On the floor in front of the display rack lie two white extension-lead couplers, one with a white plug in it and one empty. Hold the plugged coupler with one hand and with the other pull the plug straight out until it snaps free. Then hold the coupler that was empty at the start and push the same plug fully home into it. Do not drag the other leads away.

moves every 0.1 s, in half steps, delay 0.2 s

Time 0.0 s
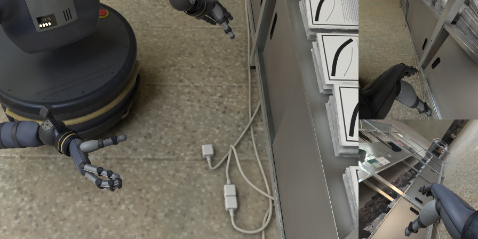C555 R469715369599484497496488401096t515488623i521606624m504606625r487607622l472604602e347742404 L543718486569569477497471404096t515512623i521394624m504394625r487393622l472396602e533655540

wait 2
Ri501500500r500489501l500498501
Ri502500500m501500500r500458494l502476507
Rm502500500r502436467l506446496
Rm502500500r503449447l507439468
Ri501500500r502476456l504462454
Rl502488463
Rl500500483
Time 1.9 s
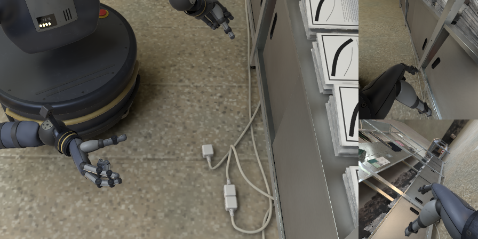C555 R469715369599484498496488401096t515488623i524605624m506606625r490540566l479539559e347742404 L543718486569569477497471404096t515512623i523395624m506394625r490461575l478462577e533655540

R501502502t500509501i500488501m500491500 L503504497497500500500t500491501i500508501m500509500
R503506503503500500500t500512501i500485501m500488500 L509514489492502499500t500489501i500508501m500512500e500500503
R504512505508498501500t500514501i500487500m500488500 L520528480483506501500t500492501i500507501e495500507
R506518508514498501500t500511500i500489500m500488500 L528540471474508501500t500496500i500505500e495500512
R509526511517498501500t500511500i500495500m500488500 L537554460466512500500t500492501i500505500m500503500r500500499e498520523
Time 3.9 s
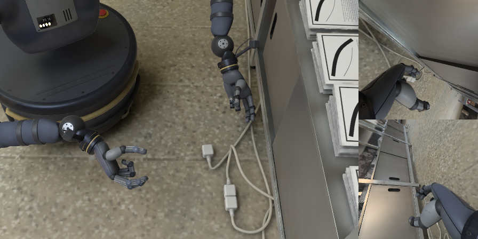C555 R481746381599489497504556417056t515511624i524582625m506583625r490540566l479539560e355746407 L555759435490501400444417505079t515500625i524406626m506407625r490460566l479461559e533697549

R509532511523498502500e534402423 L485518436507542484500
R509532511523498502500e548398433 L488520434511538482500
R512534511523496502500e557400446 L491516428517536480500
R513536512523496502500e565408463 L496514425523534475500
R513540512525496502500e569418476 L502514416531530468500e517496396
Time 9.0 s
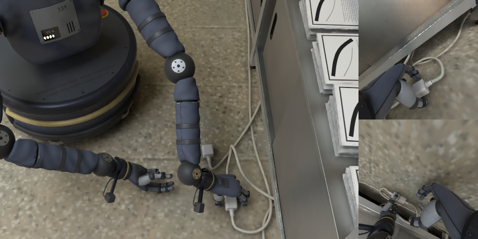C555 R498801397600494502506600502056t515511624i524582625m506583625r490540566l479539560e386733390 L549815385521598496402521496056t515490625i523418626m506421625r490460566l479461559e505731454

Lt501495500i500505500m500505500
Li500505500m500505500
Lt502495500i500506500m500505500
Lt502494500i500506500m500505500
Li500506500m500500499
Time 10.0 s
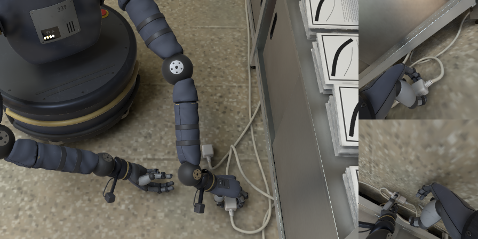C555 R498801397600493502506600502056t515511624i524582625m506583625r490540566l479539560e386733390 L549816384520598496402520497039t514484624i524432626m506429626r490460566l479461559e504731454

R503500500 L493496504t500494500
R504500499 L481488503500498500500i500505499m500503499
R507500499 L467476499501496502500t501482496i499513497m499510497r500500498l500499498
R511500501 L453466501501496502500t503469490i498519494m499517493r500500497l500500497
R514502501e520494504 L439458502500494500500t505462485i497521493m499519492r500500497
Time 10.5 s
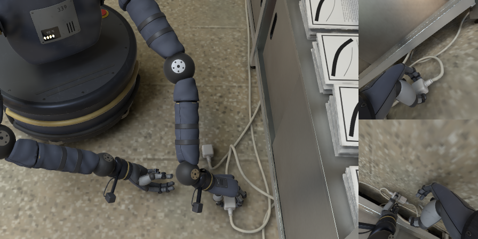C555 R499802397600494502506600502056t515511624i524582625m506583625r490540566l479539560e386733390 L547815385520598496402520496036t515480625i524430626m507428626r490460566l479461559e506730454

R514502498e520494504 L430456502502494499500t505463486r500500497l501500497
R514500498 L423462500503494500500t505462486i497521493m499520492r500500497
R516500500 L425468501501494502500r500500497l501499498
R513500500501500502500 L432476500501494502500r500500497l500500498
R510500499 L445482500501494502500
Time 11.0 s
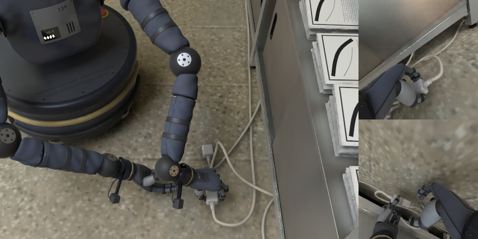C555 R502802397600493502507600502056t515511624i524582625m506583625r490540566l479539560e390732392 L531806385520598498402520492032t514478624i524432625m506430625r490460562l479461555e509724454

R507500499 L460490500t506462486r500499497l500500498
L477494501
L489496499502498499500
Lr499499499l500499499
hold
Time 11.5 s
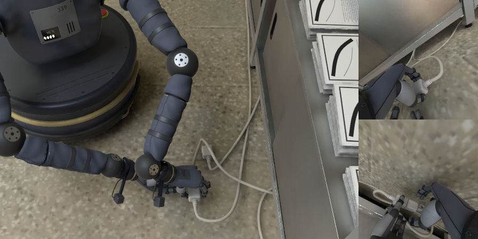C555 R504802397600494502506600503056t515511624i524582625m506583625r490540566l479539560e392732393 L518802386519598499402519488032t513478624i524432625m506430626r491459558l479460552e507723452

L500498500
R503500500499502498500 Lt507462486r500499499l500499499
R507500502497504497500 L499494498504498502500
R515500505495506497500 L499492498505498503500
R529500507493508495500 L499490498505496503500
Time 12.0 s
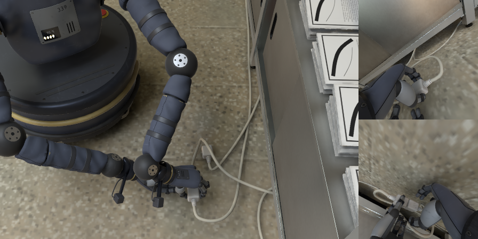C555 R505802397600493501507600502056t515511624i524582625m506583625r490540566l479539560e392733393 L518802386519598500403519487032t514478624i524432625m506430626r490458556l478459551e507723451

R539500506493508495500 L500492500505496503500
R538502504 L499494498
R531500500497502500500 L499496498502500499500
R523500499
R516500500500500500500
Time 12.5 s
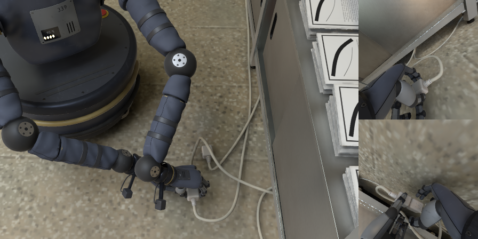C555 R513802398599490496510600497056t515511624i524582625m506583625r490540566l479539560e399735398 L517800386516599504402516486032t514478624i524432625m506431626r490458556l478459551e506722450

hold
R503500500
hold
hold
R500500500497500500500t500506500i500495500m500495500
hold
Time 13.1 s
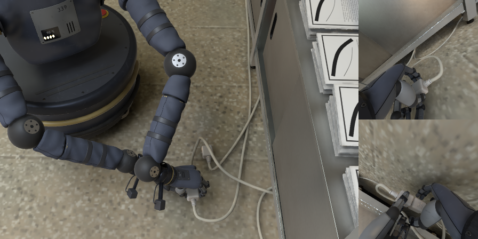C555 R516802397599490496510599497056t515511624i524582625m506583625r490540566l479539560e402736401 L517800386516599504402516486032t514478624i524432625m506431626r490458556l478459551e506722450

R497500500494500500500i500495500e496506501 L500496500
R497500500494500500500t500504500i500495500m500496500e493506501
R499500498t500504500i500495500m500496500e497504500
Ri500495500m500496500
Rt500504500i500495500m500496500
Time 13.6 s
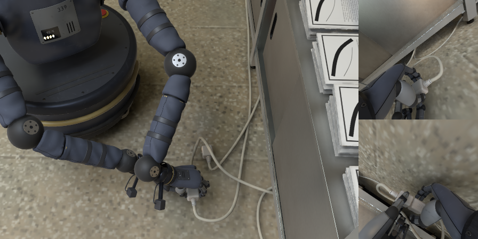C555 R515803397599490497510599493043t515518624i524575625m506577625r490540566l479539560e402737401 L517800386516599504402516486032t514478624i524432625m506431626r490458556l478459551e506722450

Rt500504500i500495500m500496500
Rt500504500i500495500m500496500
Rt500504500i500495500m500496500
Rt500504500i500501500m500496500
Rt500504500i500501500m500496500
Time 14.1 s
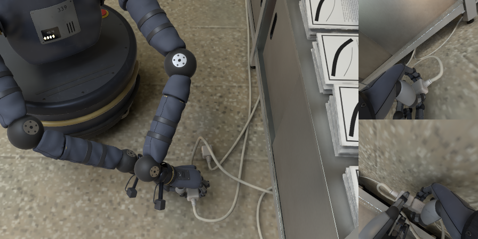C555 R516803397599490497510599493031t515523624i524568625m506570625r490540566l479539560e402737401 L517800386516599504402516486032t514478624i524432626m506431626r490458556l478459551e506722450

Rt500499500m500496500
Rt501513497i499492498m500495498r500500499l500500499
Rt502527491i498485496m500489495r500500497l501500497
Rt504538484i498480494m500484493
R500498503t504536485m499483493r500500497l501501497 L500498497
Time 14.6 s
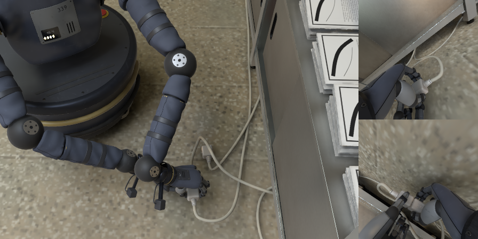C555 R516803397599490497510599493026t515526624i523567625m506567625r490540566l478539559e402737401 L517800386516599504402516486032t514478624i524432626m506431626r490458556l478459551e506722450

R498500507r500500497l501500497
R499500511i497480493m499482493e497506503 L500496494
R499500517r500500497l500500498e495508504 L499496493
R498502523e495508504 L499496490
R499502527r500501497l500500498e497508503 L501496489
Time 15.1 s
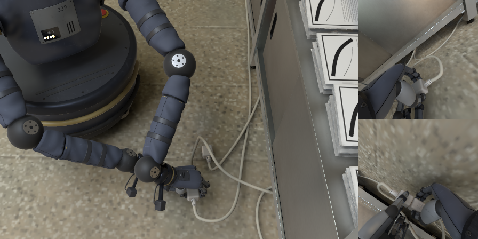C555 R515803398599490496510599493024t517528624i524567625m506567625r490540561l479539555e402737401 L517800386516599505402517486032t513478624i523432625m505431626r490458556l478459551e505722450

R499504533e498508504 L503494485
R497504537t499535484m499484492r500501497l500501498e495508504 L503490482t510461485i498521493r500499500
R496502529e495506504 L501492486
R497500518e496504501 L501498492t502460485i498522493m500516493
R498500520t504535485m498482492r500501499l500501499e497506503 L501498492
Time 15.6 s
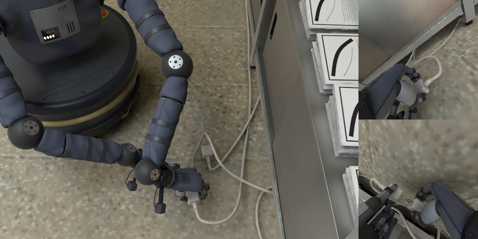C555 R515803403599490496509599493024t515528624i524567625m507567625r490541557l479540552e401738401 L518800383516599504402517486032t519479625i523432626m505433625r490458556l478459551e503722448

R497500518e494508502 L501500492
R499498514e494508502 L499498493t499461484
R499500508t506535485i497481494r499501499e494508502 L500498494
R500500506e496506501 Lt498461485
Re496504501
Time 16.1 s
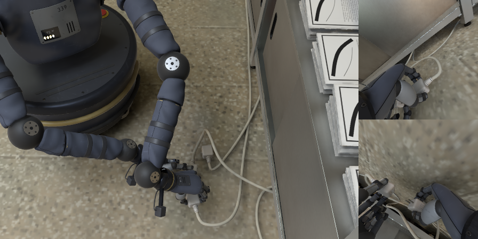C555 R515803407599490496509599493024t514528624i524567625m506568625r490542556l478541551e401739402 L518800381516599505402517486032t519479625i523432626m505433625r490457556l478459551e501722447

R498498501
hold
R500498503500498500500 Lt498461485
R498498510500496500500 L508500501
R497498521500494500500 L518502503500502500500
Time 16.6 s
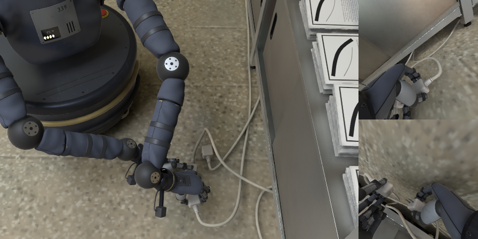C555 R515804408599490496509599493024t515528624i523567625m505567625r490543556l478541551e401740402 L518800381516599505402517486032t518479624i523432626m505433625r490457556l478459551e500722447

R494500536503490500500 L534506505500506500500
R495498549503488500500 L546510505497508500500t498461485
R493498566503484500500 L561516506497508500500
R491496579503480500500 L569526510498510501500
R491498584506478500500 L573534511498512501500
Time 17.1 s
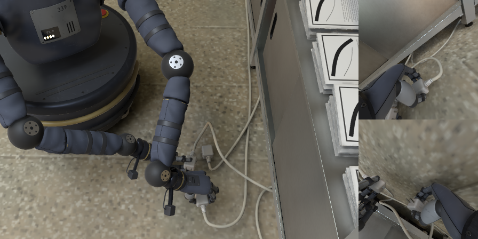C555 R514804417600492503509600496024t516528624i523567625m505567625r490543556l478541551e401739402 L526802382516599503402516489032t515479624i524432626m505432625r490457556l478459551e504722449

R491498584506478500500 L572536510497512500500
R491498584504478502500 L563534506497510500500
R491498582503480500500t500535485i498479493 L552532506499506498500
R494496570503482500500 L535526504499506498500
R494498561503486500500 L524520503t505462486m500519493
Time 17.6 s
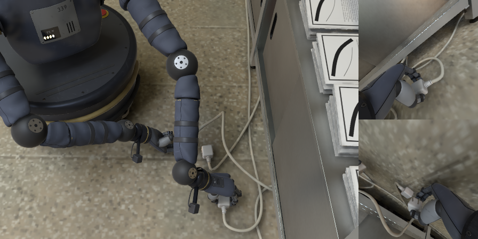C555 R512803440598493521507600501024t520527624i523568625m505564625r490543556l478541551e403739403 L544811384515599501401515498032t512478624i524433626m506431625r490457556l478459551e507726453

R497498542502490499500t497536485m500486493 L518512503
R496500529502492499500 L511508501499502498500
R498498513 L507504499
L503502500
Rt496535485 Lt506462486
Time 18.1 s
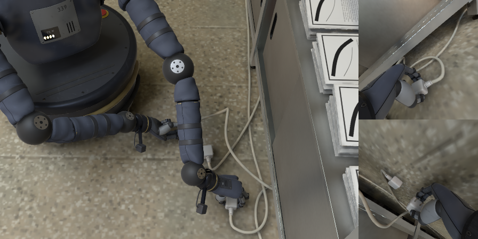C555 R511803452595493529506600505024t520527624i524567625m505564625r490543556l478541551e406739406 L550815385516599500401516500032t511478624i524433626m507431625r490457556l478459551e504730453

hold
hold
Lt506461485
Rt495535485
hold
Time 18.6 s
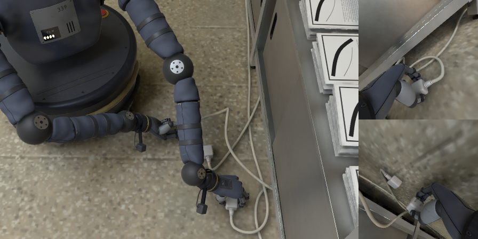C555 R511803452595493530506600505024t519527624i524567625m505564625r490543556l478541551e406739406 L550816385516599500401516500032t513479624i524433626m507431625r490457556l478459551e504730453

R500500500
L500500500t505465489i497519494m499516494
Lt502483497i498509498m500508498
Lt500501500i500499500m500499500
Rt495535485i497480493m501485493 Lt500501500i500498500m500498500
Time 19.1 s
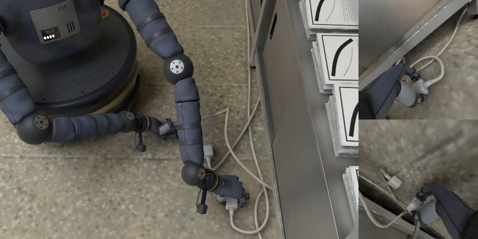C555 R511803452595493530506600505024t518527624i524567625m505565625r490543556l478541551e406739406 L550816385516599500401516500032t513479624i524433626m507431625r490457556l478459551e504730453

Lt500502499i501497500m500496500
Lt500502499i500496500m500496500
Lt500506499i500490499m500491500r500502502l500501502
Lt501513500i500483500m500484500r500501504l500502505
Lt501513501i500484500m500485500
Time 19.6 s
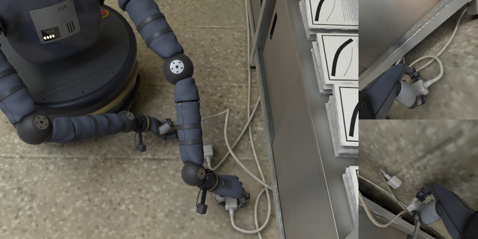C555 R511803452595493530506600505024t516527624i523567625m507566625r490543556l478541551e406739406 L550816385516599500401516500041t513483624i524428626m507427625r490457556l478459551e504730453

Lt501508501i500490500r500501506
Ll501501503
Lt501500500r500501505
Lr500500502l501501502
Lr500500502l500500502
